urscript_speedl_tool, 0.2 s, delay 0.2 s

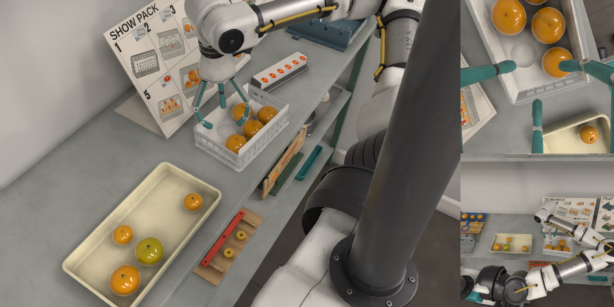R -8 685 698, 9 99 6, 6 6 -100, 66, tips 0 -39 199, 34 20 199, -34 20 199. Base. Camera 1628, 1 76 65, 100 -1 0

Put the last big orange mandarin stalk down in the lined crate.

speedl(in_tool([-0.172, 0.195, 0.001, -0.28, 0.03, -0.54]), a=5)
rq_move(158)
set_thumb([0.000, 0.000, 0.000])
set_index([0.000, 0.000, 0.000])
set_middle([0.000, 0.000, 0.000])
set_base([0.000, 0.000, 0.00])
